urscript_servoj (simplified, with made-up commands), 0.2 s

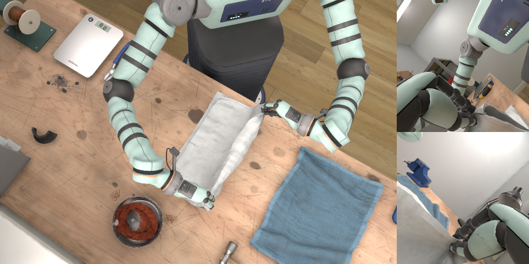R joints 55 57 -14 82 115 -61 -19, 668 -260 130, 34 40 -85, 59 62 52, 0, tips 13 31 105, 19 41 105, 2 38 105. L joints 72 24 -31 78 163 -112 -33, 444 -36 131, -41 -49 -77, 56 53 -64, 0, tips 10 -26 106, 19 -36 103, 7 -40 106. Torso joints 154. Camera 732 -307 1040, -28 6 -96, 23 97 0
right: servoj([0.9550, 1.0004, -0.2455, 1.4245, 2.0146, -1.0694, -0.3356])
right: rq_move(255)
right: set_thumb([0.013, 0.031, 0.105])
right: set_index([0.019, 0.041, 0.105])
right: set_middle([0.002, 0.038, 0.105])
left: servoj([1.2512, 0.4121, -0.5455, 1.3610, 2.8487, -1.9570, -0.5792])
left: rq_move(255)
left: set_thumb([0.010, -0.026, 0.106])
left: set_index([0.019, -0.036, 0.103])
left: set_middle([0.007, -0.040, 0.106])
set_torso([0.154])

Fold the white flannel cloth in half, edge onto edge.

right: servoj([0.9351, 1.0380, -0.2230, 1.4562, 2.0431, -1.0825, -0.3186])
right: set_thumb([0.015, 0.051, 0.096])
right: set_index([0.016, 0.028, 0.099])
right: set_middle([0.004, 0.032, 0.101])
left: servoj([1.2562, 0.4030, -0.5425, 1.4082, 2.8206, -1.9131, -0.5554])
left: set_thumb([0.015, -0.051, 0.096])
left: set_index([0.016, -0.029, 0.099])
left: set_middle([0.004, -0.031, 0.102])
